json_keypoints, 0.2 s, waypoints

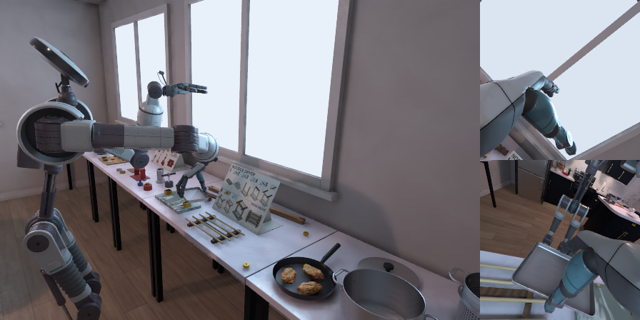R 611 35 963, 0 -16 -99, -100 0 0, 115, tips 21 -11 153, 30 124 155, 6 126 154. L 713 248 1509, 76 -64 -9, -65 -76 -3, 119, tips 21 13 152, 30 -130 154, 6 -130 154. Base. Camera 201 -1510 1577, 39 88 -26, 92 -40 3
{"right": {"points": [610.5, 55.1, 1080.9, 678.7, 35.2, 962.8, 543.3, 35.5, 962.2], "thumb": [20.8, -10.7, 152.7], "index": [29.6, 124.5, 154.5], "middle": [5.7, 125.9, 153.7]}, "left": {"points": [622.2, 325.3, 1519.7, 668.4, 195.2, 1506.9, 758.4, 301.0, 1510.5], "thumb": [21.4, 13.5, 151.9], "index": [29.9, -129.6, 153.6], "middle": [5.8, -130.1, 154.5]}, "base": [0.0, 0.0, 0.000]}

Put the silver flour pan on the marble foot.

{"right": {"points": [604.5, 78.1, 1071.7, 660.0, 48.2, 953.0, 541.0, 70.1, 953.5], "thumb": [22.5, 22.5, 157.6], "index": [28.9, 97.9, 157.6], "middle": [5.9, 120.9, 154.6]}, "left": {"points": [622.4, 324.8, 1519.6, 668.5, 194.7, 1506.7, 758.6, 300.4, 1510.3]}, "base": [0.1, 0.0, 0.000]}
